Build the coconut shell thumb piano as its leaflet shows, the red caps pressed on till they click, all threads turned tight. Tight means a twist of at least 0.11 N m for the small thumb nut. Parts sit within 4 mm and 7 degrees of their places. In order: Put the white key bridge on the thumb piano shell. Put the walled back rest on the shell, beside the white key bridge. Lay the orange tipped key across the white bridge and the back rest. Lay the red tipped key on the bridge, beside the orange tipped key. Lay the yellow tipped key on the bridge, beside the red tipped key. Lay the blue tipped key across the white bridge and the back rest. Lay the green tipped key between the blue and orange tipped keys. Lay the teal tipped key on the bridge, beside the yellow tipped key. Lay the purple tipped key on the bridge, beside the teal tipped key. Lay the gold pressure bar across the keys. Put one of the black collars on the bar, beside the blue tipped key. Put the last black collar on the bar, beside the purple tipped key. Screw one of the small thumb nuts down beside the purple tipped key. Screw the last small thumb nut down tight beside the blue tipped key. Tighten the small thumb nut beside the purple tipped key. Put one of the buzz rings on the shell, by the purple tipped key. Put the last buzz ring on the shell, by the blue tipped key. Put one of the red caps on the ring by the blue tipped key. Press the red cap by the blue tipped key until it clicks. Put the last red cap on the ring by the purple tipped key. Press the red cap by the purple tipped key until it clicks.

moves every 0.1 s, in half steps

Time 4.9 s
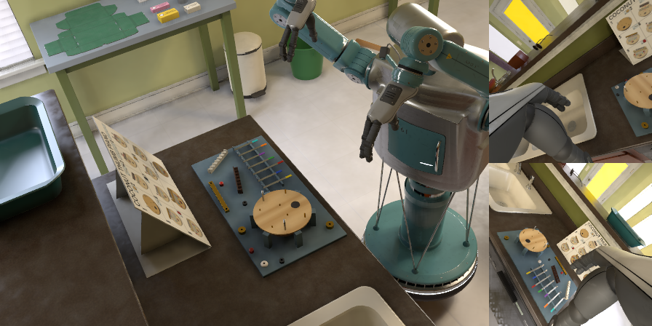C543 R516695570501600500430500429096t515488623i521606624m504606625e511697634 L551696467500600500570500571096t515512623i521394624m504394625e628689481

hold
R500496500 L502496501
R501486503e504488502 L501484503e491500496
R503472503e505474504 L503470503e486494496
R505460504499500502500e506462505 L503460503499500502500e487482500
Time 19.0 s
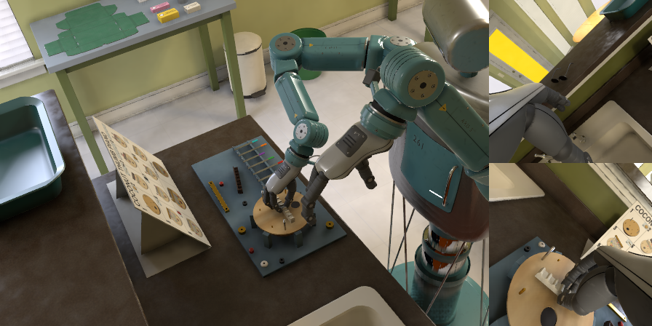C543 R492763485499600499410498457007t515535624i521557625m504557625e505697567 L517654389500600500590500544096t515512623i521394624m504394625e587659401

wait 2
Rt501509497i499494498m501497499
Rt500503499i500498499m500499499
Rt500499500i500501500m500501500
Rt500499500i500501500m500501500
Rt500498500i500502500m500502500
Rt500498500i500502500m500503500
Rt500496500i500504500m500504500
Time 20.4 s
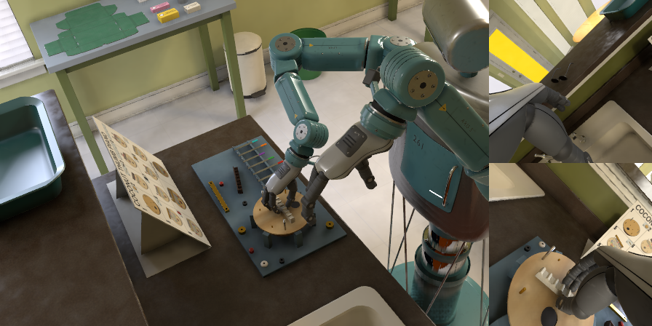C543 R492763485499600499410498457019t515529624i521563625m504564625e505697567 L517654389500600500590500544096t515512623i521394624m504394625e587659401

R500474500t500497500i500504500m500503500
R500454500
R497440501m500503500e505464509
R493448510502502501500
R485466524503504499500
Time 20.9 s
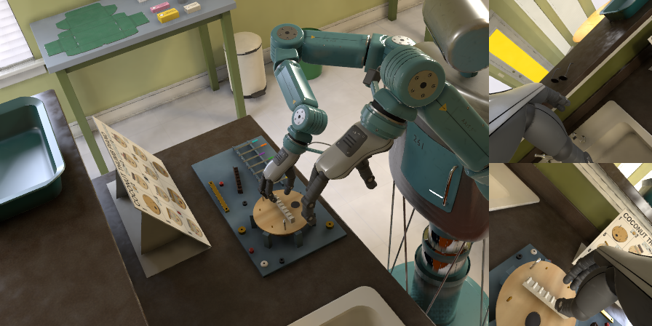C543 R491751487498600499410498457025t514527624i521567625m504567625e506691569 L517653389500600500590500544096t515512623i521394624m504394625e587659401

R465482548501510498500
R447492570500514500500
R441500585500516500500
R439506589501516498500e527508570
R437512588501516498500e528506559
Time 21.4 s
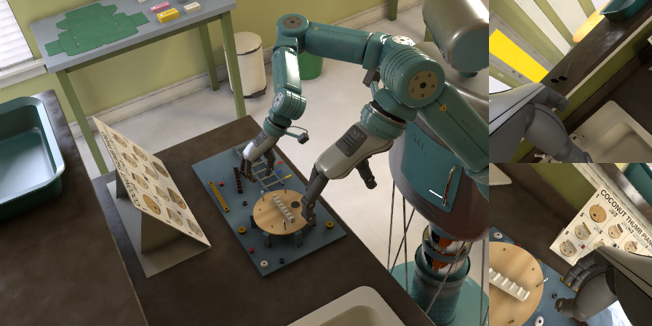C543 R477751506499600500405499469025t514527624i521567625m504567625e511692585 L517654389500600500590500544096t515512623i521394624m504394625e587659401

R437516588502516501500e528510557
R437524588502516501500e527514550
R440534587501516498500
R444546578501514498500
R454556567500512500500
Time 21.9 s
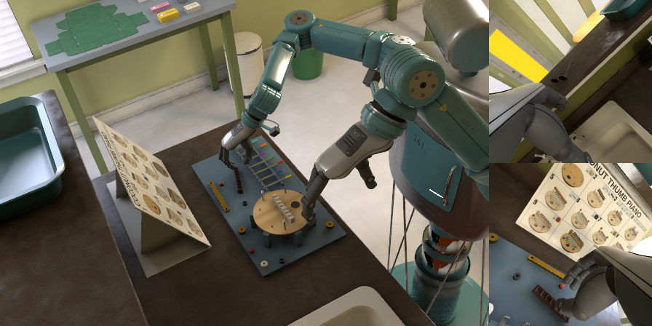C543 R462759528501600500402501482025t514526624i521567625m504567625e518696597 L517654389500600500590500544096t515512623i521394624m504394625e587659400

R469554543
R485546522502504501500
R497526507
hold
hold
R500500500
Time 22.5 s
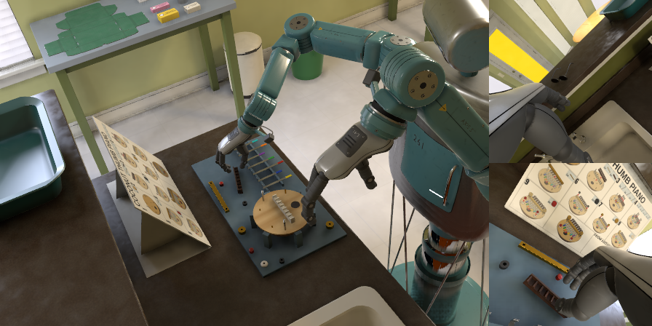C543 R459767533500600501401500485026t514526624i521567625m504567625e518699598 L517654389500600500590500544096t515512623i521394624m504394625e587659401

hold
R498512499
R500528500497500501500
R499540502
R499542502
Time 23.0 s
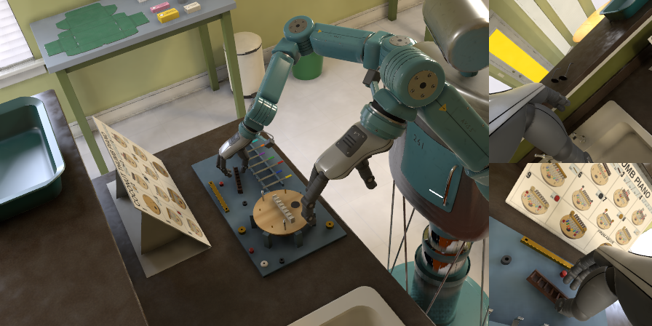C543 R459773533500600500401500485026t514526624i521567625m504567625e518701597 L517654389500600500590500544096t515512623i521394624m504394625e587659401

R500536500
R501528498e494502493
R501518498
hold
hold
Rt501501500
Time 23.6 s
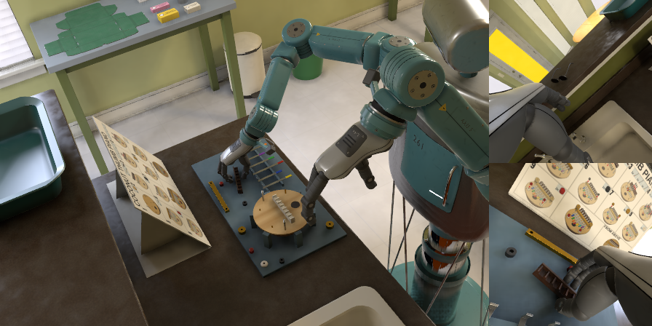C543 R459778533500600500401500485025t514527624i521567625m504567625e517702596 L517653389500600500590500544096t515512623i521394624m504394625e587659401

Rt501505500i500496500m500496500
hold
Rt500504500i500496500m500496500
Rt500503500i500495500m500496500
Rt500503500m500496500
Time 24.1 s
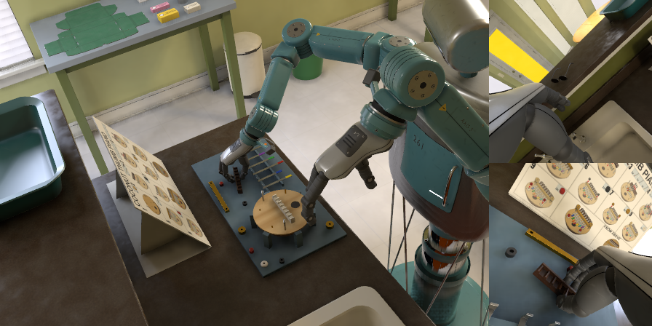C543 R459778533500600500401500485014t515532624i521561625m504562625e517702596 L517654389500600500590500544096t515512623i521394624m504394625e587659401

Rt500503500i500495500m500496500
Rt500499500i500497500m500495500
Rt500503499i500498499m500499500
Rt501509497i499496498m500499499
Rt501515495i499493497m500498498
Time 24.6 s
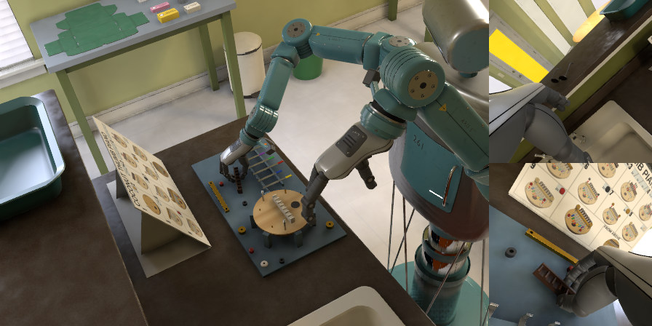C543 R459778533500600500401500485011t516533624i521559625m504560625e517702596 L517654389500600500590500544096t515512623i521394624m504394625e587659401

R500492500t501515495i499492497
R500482500t501513496i500491497m501496498
R502460496
R504436491
R510418474500496500500
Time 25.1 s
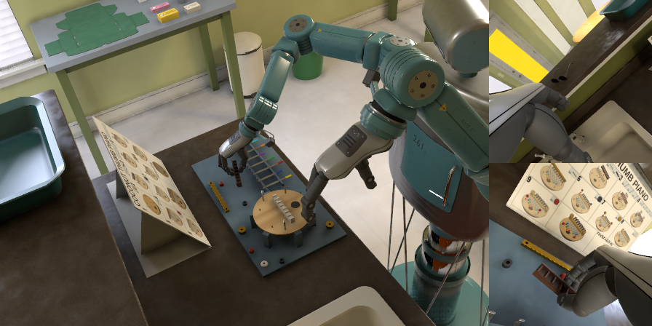C543 R459768531500600500401500485010t515534624i521559625m505560625e518700597 L517654389500600500590500544096t515512623i521394624m504394625e587659401

R518414451500492500500
R526422430500488500500e482468472
R532438416501486498500e476468458
R537454407501484498500e472472447
R540468400500482500500e469478435
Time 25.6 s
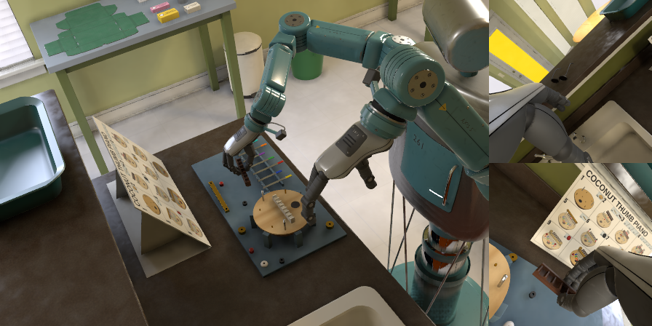C543 R467751511500600500404500473010t515534624i521559625m505560625e513693589 L517653389500600500590500544096t515512623i521394624m504394625e587659401

R539484397500482500500e469486433
R540496395498482499500e471494425
R538510399498482499500e474498422
R538524403500484500500e478504419
R529536423500488500500
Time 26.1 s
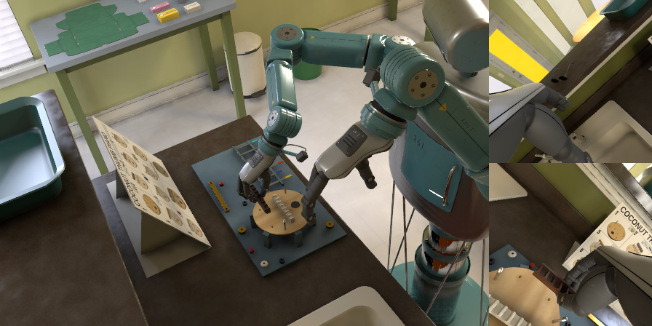C543 R477753485500600500409500458010t515534624i521559625m505560625e506691569 L517653389500600500590500544096t515512623i521394624m504394625e587659401

R518542451500492500500
R507534479
R503516495
hold
hold
hold
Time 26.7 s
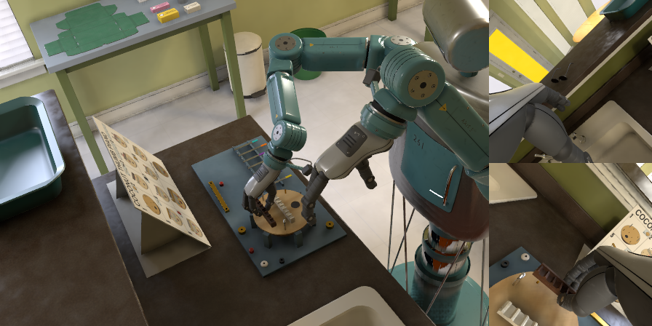C543 R479759480500600500410500456010t515534624i521559625m505560625e504694563 L517654389500600500590500544096t515512623i521394624m504394625e587659401

hold
R502506501498502504500
R502510501497504505500
R502512501
R502512501499502502500
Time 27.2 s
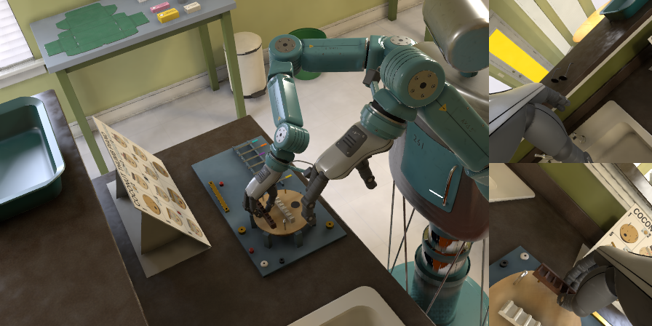C543 R479761480498600499409497458010t515534624i521559625m505560625e504695563 L517654389500600500590500544096t515512623i521394624m504394625e587659401

R502512501
R500512500
R498510499
R500510500
R500508500
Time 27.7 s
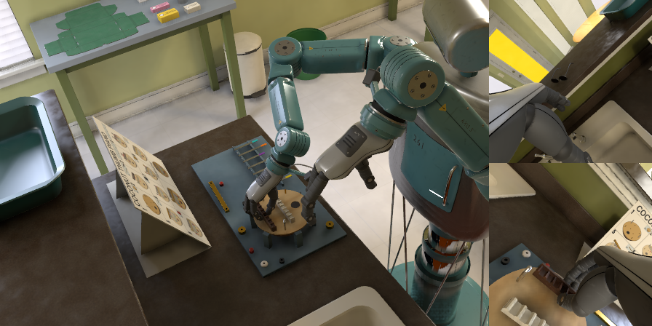C543 R479764480497600499409497458010t515534624i521559625m505560625e504697563 L517654389500600500590500544096t515512623i521394624m504394625e587659401

Rt502512496
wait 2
Rt501508498i499495498m500497499
Rt500502500i500499500m500499500
Rt500499500i500501500m500501500
Rt500499500i500502500m500502500
R500502500t500498500i500502500m500502500 L500500500
Rt500497500i500502500m500503500
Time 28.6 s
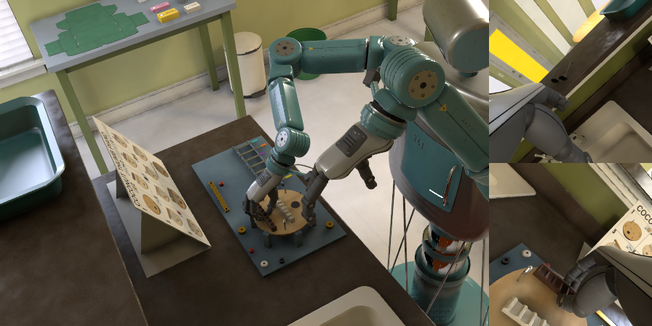C543 R479764480497600499409497458014t515532624i521561625m504562625e504697563 L517654389500600500590500544096t515512623i521394624m504394625e587659401

Rt500496500i500502500
hold
Rt500496500
hold
R500498500
R500490500
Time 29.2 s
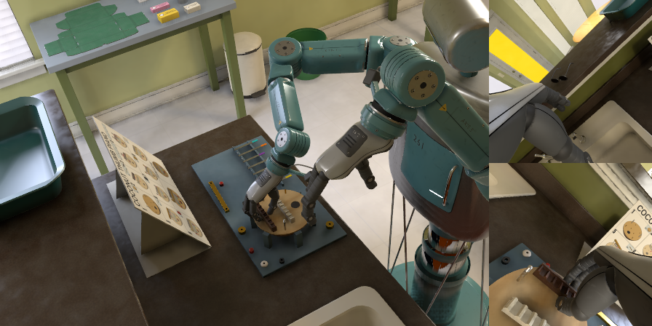C543 R479763480497600499409497458020t515528623i521563625m504564625e504697563 L517654389500600500590500544096t515512623i521394624m504394625e587659401

R500476500i500501500m500501500
R500458500t500500501i500502500e502474505
R500448500m500501500e503468503
R499450502m500501500e504470506
R497460512i500501500
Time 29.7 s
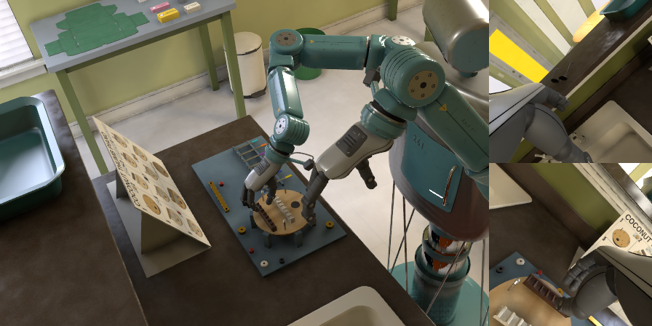C543 R479752481497600499409497458022t515528624i521565625m504565625e505692564 L517653389500600500590500544096t515512623i521394624m504394625e587659401

R491474533
R485488555
R482502573500498500500
R480512577
R484518559501500498500
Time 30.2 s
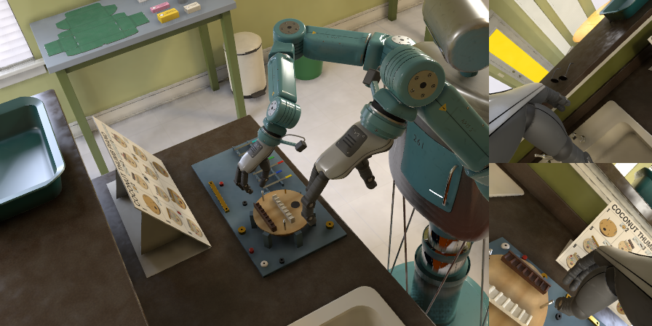C543 R475752497497600499409497458022t515528624i521566625m504566625e508692578 L517653389500600500590500544096t515512623i521394624m504394625e587659401

R491520533
R496512514
hold
R500500500
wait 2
Rt500498500i500503501m500499499
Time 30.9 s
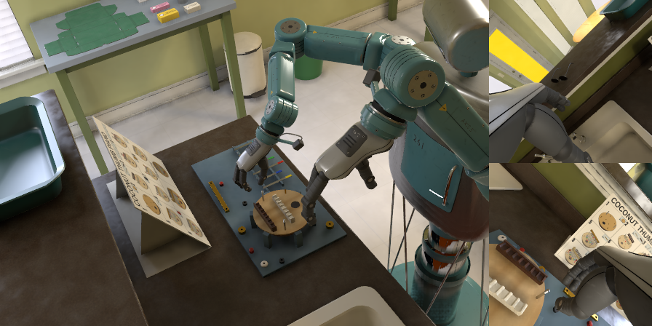C543 R474754499498600499409498458022t515528624i521566625m504565625e510693582 L517654389500600500590500544096t515512623i521394624m504394625e587659401

Rt500488502i499515503m500489491
Rt500474502i496528502m501479473
Rt500466499i495532498m501480459
Rt500471496i495525495m501492464
Ri497513496m501499480
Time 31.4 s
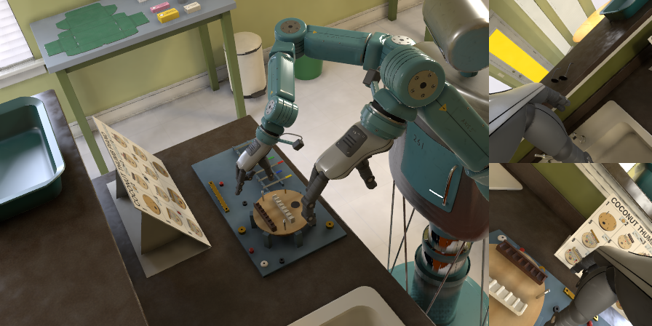C543 R474754499498600499409498458065t515492624i516601625m506544581e510693582 L517654389500600500590500544096t515512623i521394624m504394625e587659401

Rm501499492
Rm500499495
Rt500499500m500500496
hold
hold
R496496518t500508502i500498501e507494514
